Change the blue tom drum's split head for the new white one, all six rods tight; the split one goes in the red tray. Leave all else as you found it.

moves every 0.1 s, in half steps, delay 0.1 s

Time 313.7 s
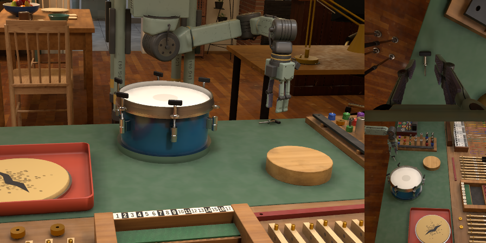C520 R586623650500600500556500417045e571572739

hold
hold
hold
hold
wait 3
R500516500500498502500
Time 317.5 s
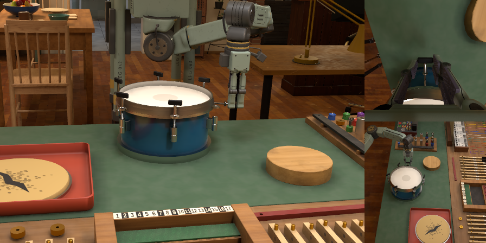C520 R545602601500600501520501402035e570557686

R492456499
R486456497
R480458495e487474491
R474458496
R470464494
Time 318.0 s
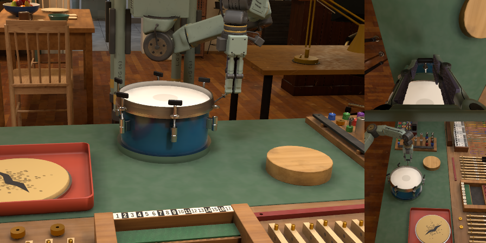C520 R541591600500600501520500402036e567552684

R465472492
R463478492
R465484492
R468490494e489488489
R476494496e491490493
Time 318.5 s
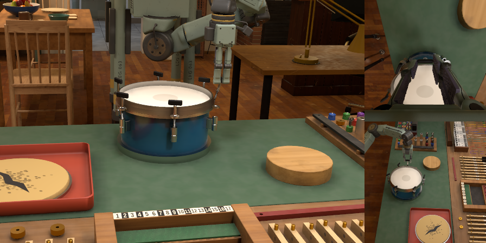C520 R532585599500600501520501402035e564548679

R482498497e496494494
R490500499
hold
hold
hold
R506476500
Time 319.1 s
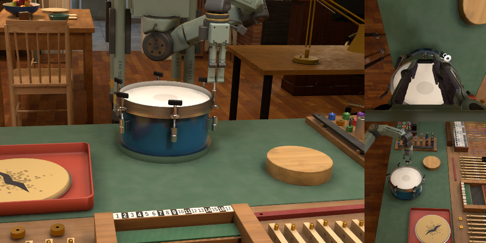C520 R529585598500600501520501402035e563547678

R510452501
R506440500498504500500e486476499
R498446494498510500500e481474489
R484464477500528500500e480490467
R471484460500550500500e481506449
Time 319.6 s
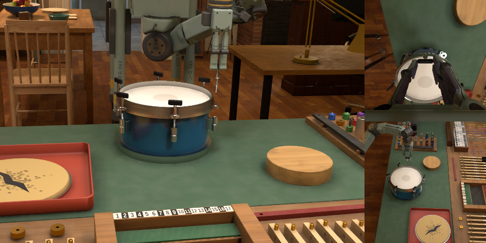C520 R530573597500600500514500401035e560543675

R460498446500566500500e476514433
R458502443500572500500e471514432
R465504454500560500500
R476504468500542500500
R489500483498522500500
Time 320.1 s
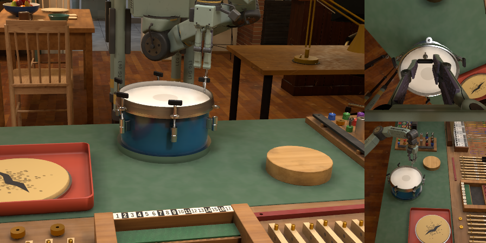C520 R521573585499600501460500408035e553547660

hold
hold
hold
hold
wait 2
R524502494
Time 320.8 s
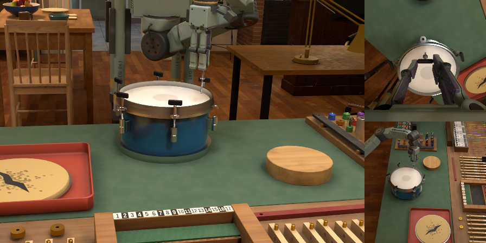C520 R520573583499600500455500411035e553547660

R545504489500500498500
R551508487
R539514489e504506504
R524526492e508510505
R508536497500500500500e510512505
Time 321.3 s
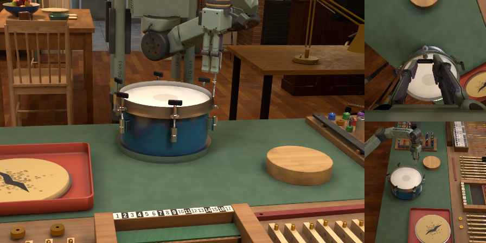C520 R530575581500600500455500411035e555549661

R500534500e510514501
R498524500
R500512500
hold
hold
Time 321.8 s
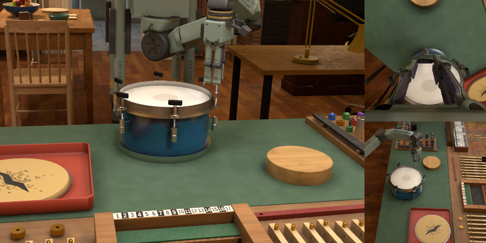C520 R530582581500600500455500411035e557552661

hold
R498516500
R498534500
R500536500
R500528500
R500520500
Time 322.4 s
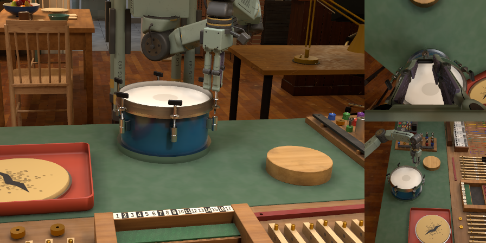C520 R530587581500600500455500411035e558556661

R500518500500506500500
R500512500500544500500e504510500
R502506502500584500500e504510500
R504504502500604500500e503496508
R504504502500600500500e500492506
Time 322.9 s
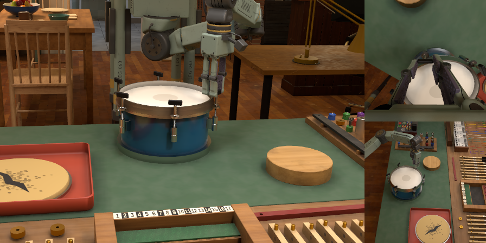C520 R530590581500600500424500435035e559557662

R504504500500566500500
R502504500500526500500
R500504498
hold
R500504498500500500513
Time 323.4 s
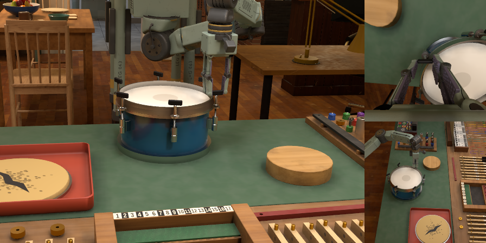C520 R530590581500600500405500469035e560557662

hold
hold
hold
hold
hold
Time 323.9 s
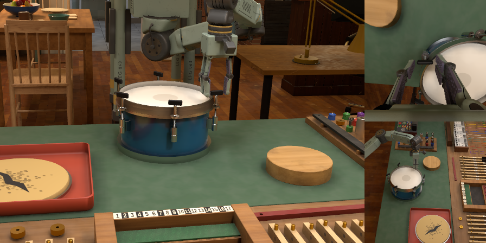C520 R530590581500600500405500469048e560557662

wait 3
R506506476
R509512453
R487512455
R462506470e476494470
R451500483
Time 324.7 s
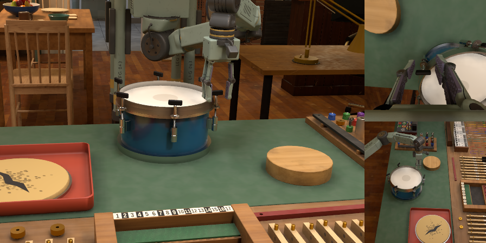C520 R529592574500600500405500469048e555558655

R451498489
R462500501
R477500520
R485498543e520496527
R488498557e527494538
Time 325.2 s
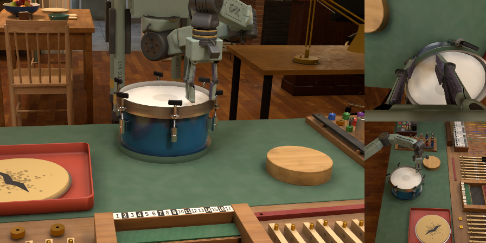C520 R520592574500600500405500469048e555557655

R501498546
R520500525
R539502513
R547502509
R540502497
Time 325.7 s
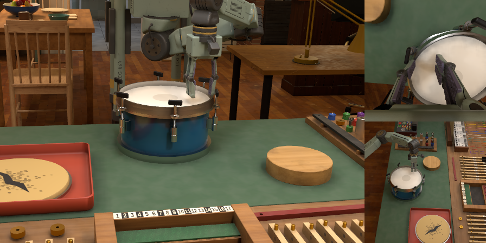C520 R523592583500600500405500469048e560558662

R525500480e493496492
R517500457e480494473
R514500443e471496460
R499500454
R480500477
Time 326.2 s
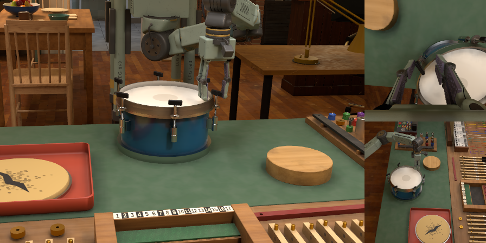C520 R529592574500600500405500468048e555558656

R461500487
R453500489
R458500503
R473500520
R485500543e520494527
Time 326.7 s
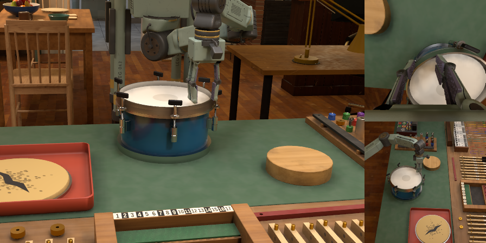C520 R520592573500600500405500469048e553558653

R488500557e527492538
R501498546
R520498525
R539502513
R549502509
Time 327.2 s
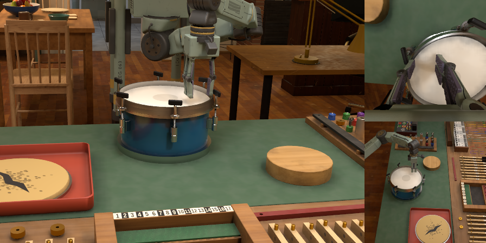C520 R521592582500600500405500469048e559558661

R540500497
R525500480
R517500457e480494471
R514500443e471494460
R499502454e474496466
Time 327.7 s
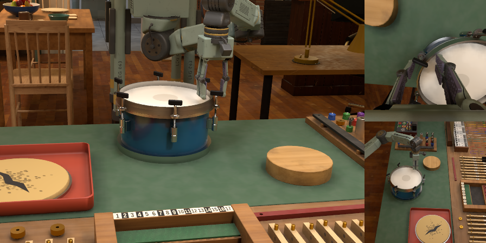C520 R529592578500600500405500468048e557558657

R478502475
R461500487
R453498489
R460498503
R475500520
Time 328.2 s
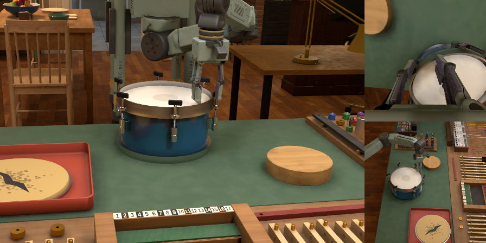C520 R522592572500600500405500469048e553558652

R483500543e520494527
R486500557e527494538
R501500548e527498538
R522500527
R539500513
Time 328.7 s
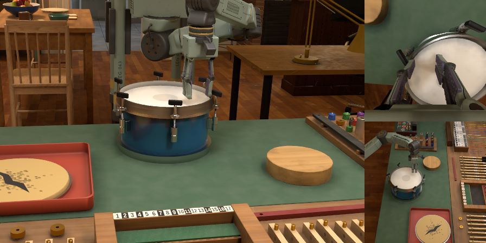C520 R519592582500600499405500469048e558557660

R547500509
R540500497
R523500486
R509502485
hold
